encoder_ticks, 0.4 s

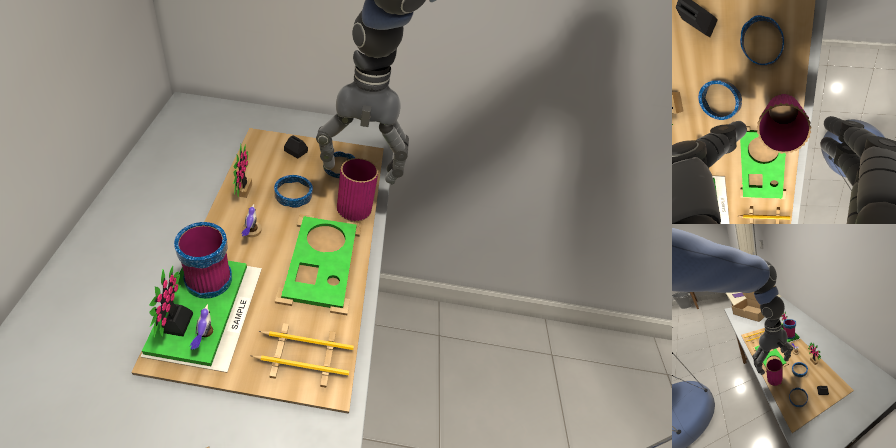R joints 118 33 -127 95 -68 21 -51, 826 -258 893, -1 0 -100, -94 -33 1, 101, tips 0 -61 177, 15 62 178, -15 62 178. Torso joints 571. Base. Camera 569 408 1469, 28 -63 -72, -88 -47 7
3396,2429,601,3132,1277,2292,1464,101,0,-61,177,15,62,178,-15,62,178,571,0,0,2048

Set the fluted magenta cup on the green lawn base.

3371,2430,600,3131,1289,2272,1469,91,0,-58,177,15,54,178,-15,54,178,571,0,0,2048
